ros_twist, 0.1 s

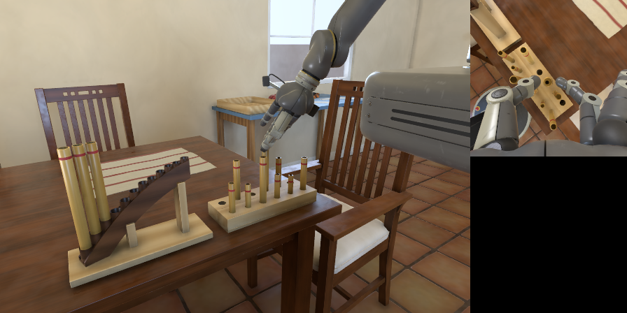R 557 110 187, 24 47 -85, 89 -46 0, 28, tips 0 -28 175, 30 125 157, 0 24 178, -30 125 157. Camera -145 426 402, 90 -28 -32, -31 -95 -3

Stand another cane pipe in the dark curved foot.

twist: {linear: {x: -0.006, y: -0.001, z: -0.043}, angular: {x: 0.00, y: 0.00, z: 0.00}}
gripper: {position: 0.020}
thumb: {thumb_x: 0.000, thumb_y: 0.000, thumb_z: 0.000}
index: {index_x: 0.000, index_y: 0.000, index_z: 0.000}
middle: {middle_x: 0.000, middle_y: -0.012, middle_z: 0.000}
ring: {ring_x: 0.000, ring_y: 0.000, ring_z: 0.000}
